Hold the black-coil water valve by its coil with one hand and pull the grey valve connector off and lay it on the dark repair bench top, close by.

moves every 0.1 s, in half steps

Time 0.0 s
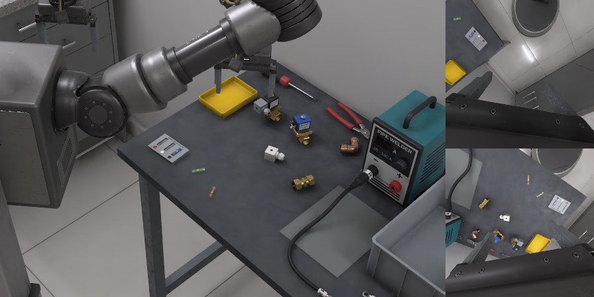C545 R515783576500600500400500508110e529686522 L410772602500600500400500508110e354675582

hold
R500504500 L500504500
R500516500e500516500 L500516500e500516500
R500532500e500532500 L500532500e500532500
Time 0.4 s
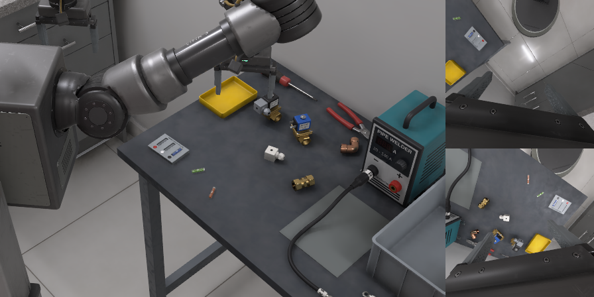C545 R514785576500600500400500508110e529687522 L410774602500600500400500508110e354676583

R500546500e500546500 L500546500e500546502
R500552500e502550502 L500552500e500550504
R500554500e502550502 L498554500e500550504
R498548500e500546502 L498548500e500546500
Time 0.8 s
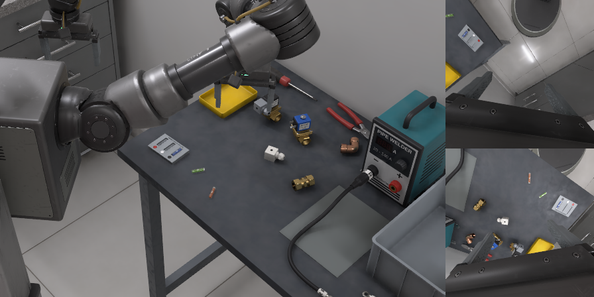C545 R515795576500600500400500508110e529696523 L410784602500600500400500508110e354685583

R498546500e500546500 L500546500e500546500
R498542498e500546498 L500544500e500544498
R500542498e500544498 L500544500e500544498
R500544500e500544500 L498544500e500544500
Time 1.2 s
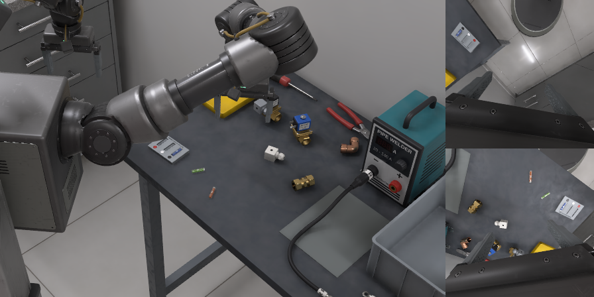C545 R514804576500600500400500508110e529705522 L410793602500600500400500508110e354694583

R500544500e500544500 L498544498e500544500
R500538500e498542498 L498538500e498540498
R500524500e498530496 L500524500e498530494
hold
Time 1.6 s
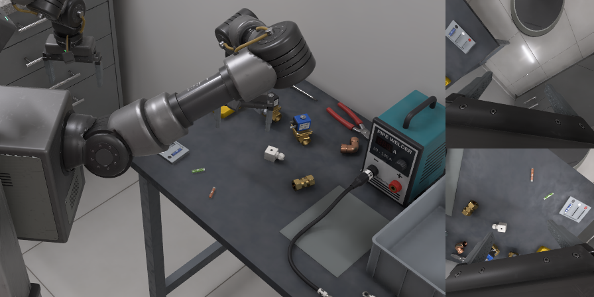C545 R515811576500600500400500508110e529713522 L410800602500600500400500508110e354702583

hold
hold
hold
hold
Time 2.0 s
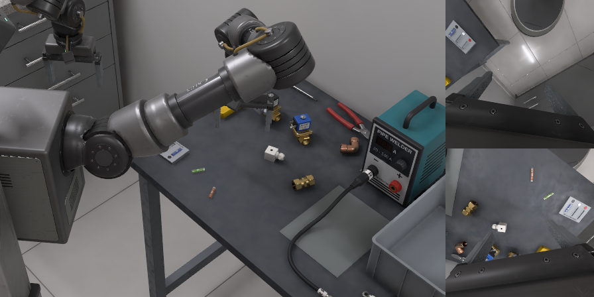C545 R515810576500600500400500508110e529713522 L410800602500600500400500508110e354702582

R500500502500496500460 L504502500498496498466
R502500506500492498500 L508502498496492496500
R502500510498482498500 L516506495492486490500
R505502516498476496500 L524510495489480486500
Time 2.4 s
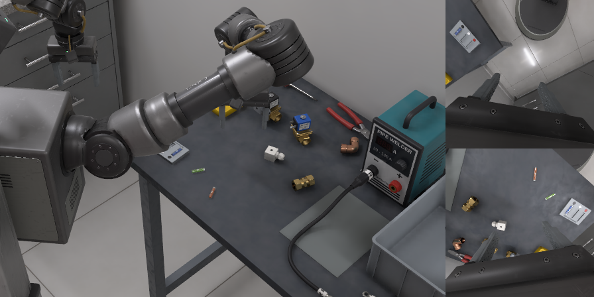C545 R515811577501600499400501500083e528713524 L413800601504600496400504502076e353704584

R507502522498468496500 L532514495485474483500
R509504526498464494500 L536514495483470483500
R509502526498460494500 L540514493483468481500
R509502524498460494500 L540514493483468479500
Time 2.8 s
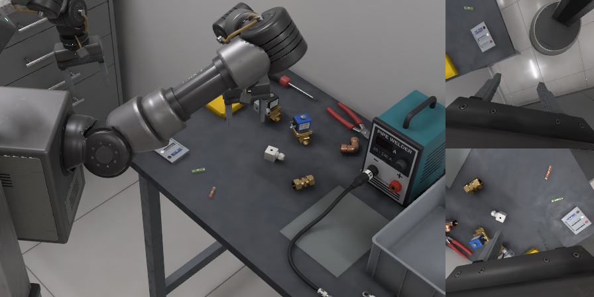C545 R517811582505600498403504475070e525711530 L420803600518598488403515480076e349711591

R511502524498460494500 L540512493483468479500
R511502524498460494500 L538512493481468479500
R511502526498460494500 L540512495481466481500
R509502526498460494500 L540514495483466481500
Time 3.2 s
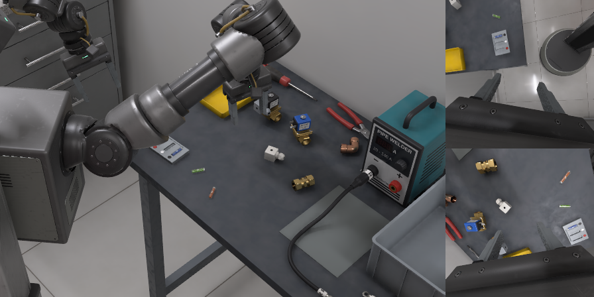C545 R519812587509600498414507449070e522709535 L428806599534592482413524456076e344720598

R509502526498460494500 L540512497483468479500
R509502526498462494500 L538512495483470479500
R511502526498462494500 L538510497483468479500
R509502526498460494500 L538510497483468481500
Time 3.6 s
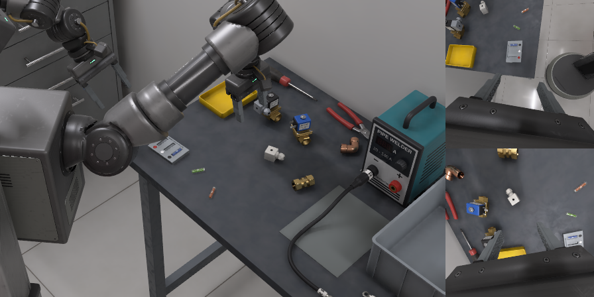C545 R521812592513599499431509428070e519708541 L436808598551584482429529436076e340731603

R511502526498460494500 L540512497483468481500
R511502526498460494500 L540512497483468479500
R511502526498460494500 L538512497483466479500
R509502526498460492500e493506518 L538510499481466479500
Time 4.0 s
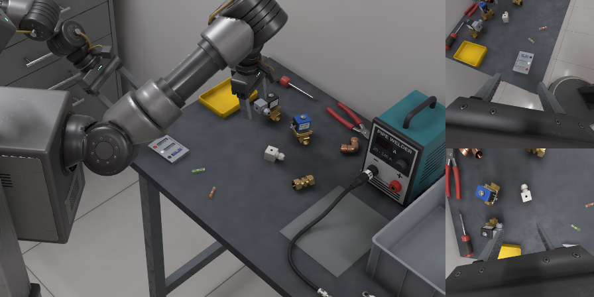C545 R523813597517599502454510412070e516707545 L444810598566574486450529418076e337742606

R507502528498462494500e501514514 L538510499481468479500
R509502526498462494500e501512514 L538510499483468481500
R511502526498462494500e495506514 L538510499483468481500
R511502526498460494500e493502514 L536510499483468481500
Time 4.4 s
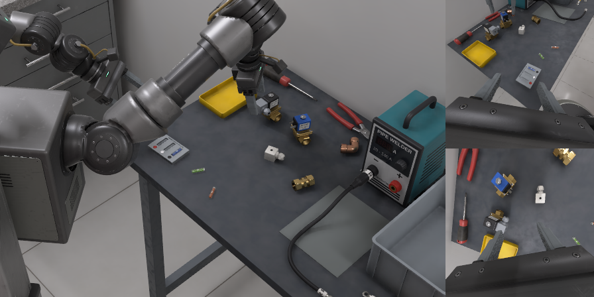C545 R525813602520598505479509403070e516709548 L451813598577563493473523407076e336753607

R509502526498460494500e498510512 L534512499483468479500
R507502528498460494500e504514510 L536508499483468479500
R509502528498462494500e502514510 L532510499485470481500
R509502526498462494500 L528508501487474484500
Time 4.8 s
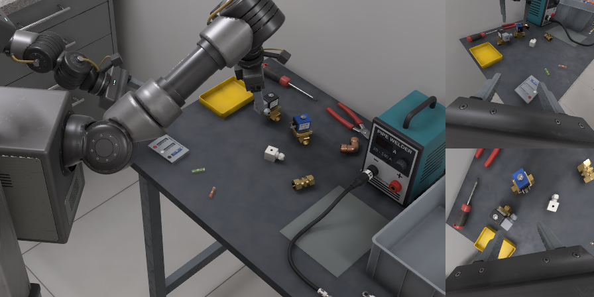C545 R527814608522597509507507401070e516711550 L458814598585552504496515401076e337766607

R509502526498460494500 L520506501492482488500
R507500526498460494500 L512504500494490492500
R507500526498460494500 L504500500498494496500
R509502528498460494500 L502500500
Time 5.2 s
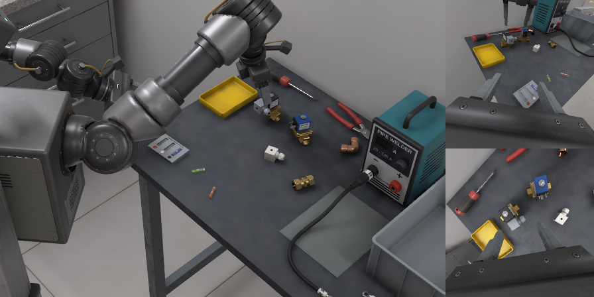C545 R528814613523596513534505406070e514711552 L460815598587548509504511401076e338771606

R509504528498460494500e502510508 L500500500500500500500
R509502526498462494500e508518506
R507502524498466494500e508516504 L500500500
R507502520498472496500e500508506
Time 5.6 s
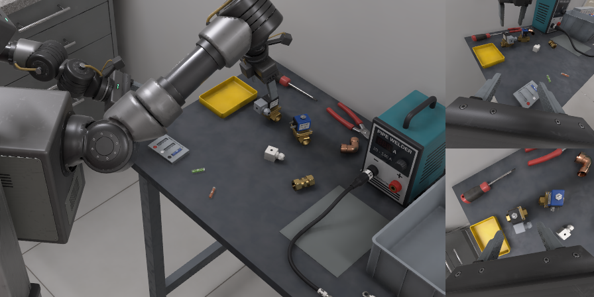C545 R530815618523596517557501418070e515714554 L461815598587548508503511401076e338772606

R503500514500478496500e498502504
R502498510500486498500
hold
R500500502500498500500
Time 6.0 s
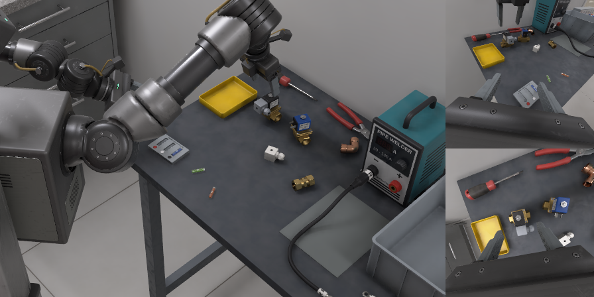C545 R531815620522596519564500423070e514714554 L460815598587548508503511401076e339771606

hold
hold
hold
R502504500
R502512502
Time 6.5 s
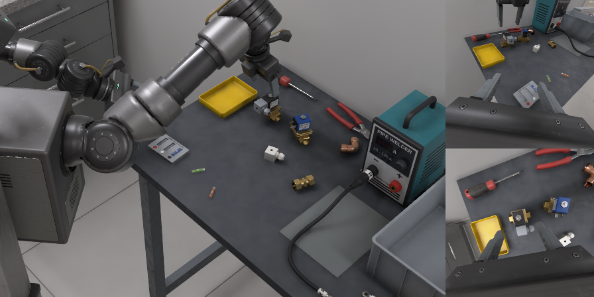C545 R531815620522596519564500423070e514714554 L460815598587548508503511401076e339771606

R504524504
R506536508
R508544510
R510548510
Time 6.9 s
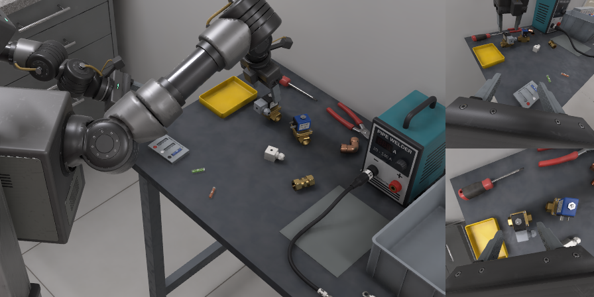C545 R532823622522596518564500423070e515719557 L460815598587548508503511401076e339771606

R508546510500498500500
R508542508
R506534506
R506526504
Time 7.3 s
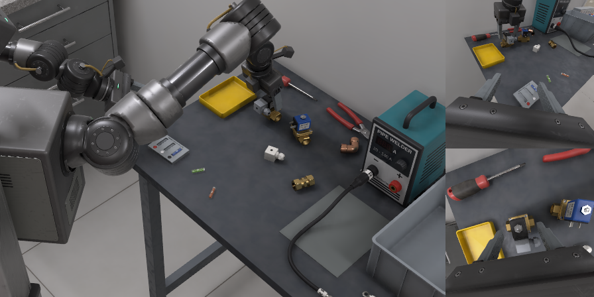C545 R534831623522596518564500424070e515725561 L461815598587548508503511401076e339771606

R504518504
R502512502
hold
hold
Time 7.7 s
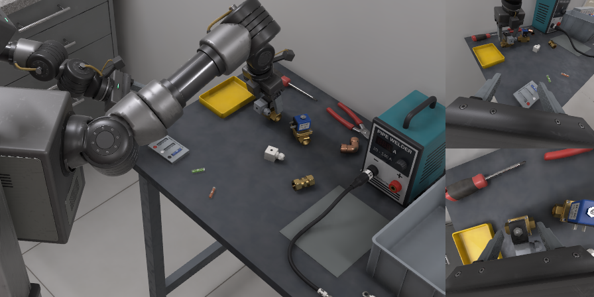C545 R534833623522596519565500424070e515727562 L461815598587548508503511401076e339771606

R500498500
R500498500500500500460
R500500500500500500460
R500500500500500500460
R500500500500500500460
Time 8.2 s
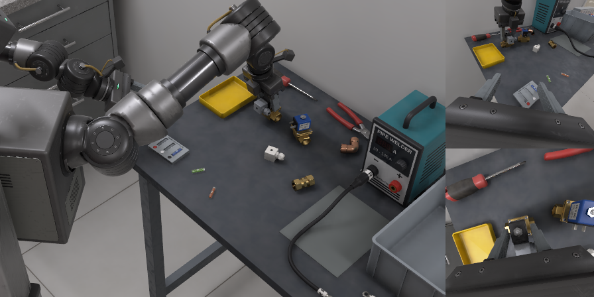C545 R534833624522596519565500424037e515727562 L461815598587548508503511401076e339771606

R500498500500500500460
R500498500500500500470
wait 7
R498496500
hold
hold
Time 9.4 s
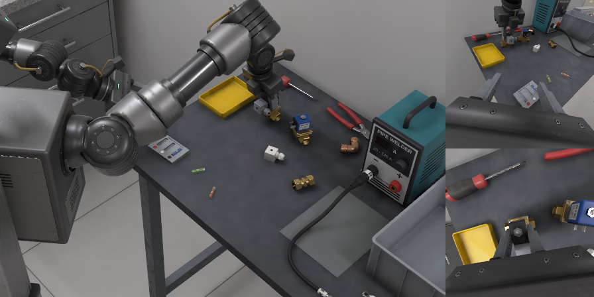C545 R534833624522596518564500424030e515727562 L461815598587548508503511401076e339771606

R498490498
R498482498
R498468498
R492458496500504500500
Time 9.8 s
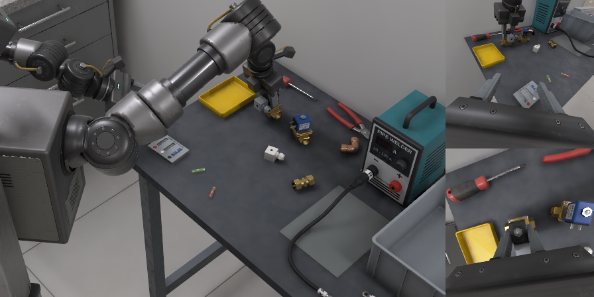C545 R534830623522596518564500424030e515725561 L461815598587548508503511401076e339771606

R478450491502508500500
R459454483502514500500
R439466476504520502500
R421482469504528502500
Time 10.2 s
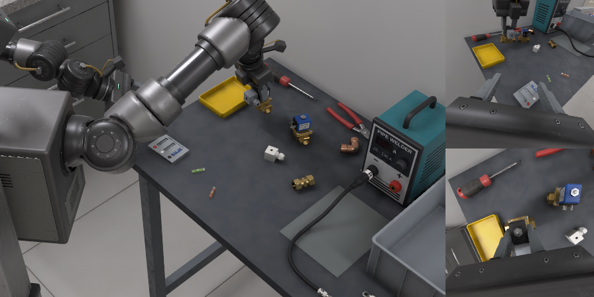C545 R526822620523596518555502417030e514718558 L461815598587548508503511401076e339771606

R407494463504532504500
R401500462504536504500
R396500460504536504500e485496517
R396500460504536504500e485504521
